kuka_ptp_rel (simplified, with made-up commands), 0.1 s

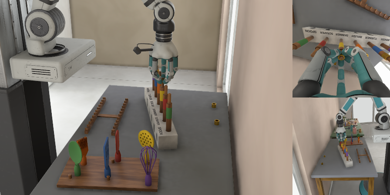R joints -8 16 123 0 41 -54, 487 61 190, 0 0 -100, 46 89 0, 14, tips 0 -15 146, 14 -5 145, 9 12 146, -9 11 146, -14 -5 145. Torso joints 663. Base. Camera 723 -1164 669, -22 89 -41, 97 24 0

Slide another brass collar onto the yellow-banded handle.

PTP_REL {A1 0.10, A2 0.52, A3 0.24, A4 0.00, A5 -0.76, A6 -0.10}
GRIP(0.5)
